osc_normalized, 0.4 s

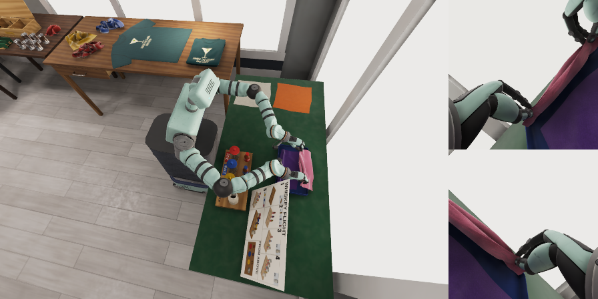R 787 -237 60, 50 -4 -86, 86 -7 50, 0, tips 13 37 102, 18 48 105, 3 48 104. L 768 -42 64, 49 -5 -87, -87 8 -49, 0, tips 14 -34 105, 18 -45 105, 2 -38 105. Base. Camera 517 -686 1129, -16 46 -87, 98 21 -6

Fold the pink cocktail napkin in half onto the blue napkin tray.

[-0.103, -0.004, -0.075, 0.004, 0.053, 0.001, 1.00, 0.000, 0.000, 0.000, 0.000, 0.000, 0.000, 0.000, 0.000, 0.000, -0.105, -0.004, -0.080, 0.000, 0.041, -0.001, 1.00, 0.000, 0.000, 0.000, 0.000, 0.000, 0.000, 0.000, 0.000, 0.000, 0.000, 0.000, 0.000]
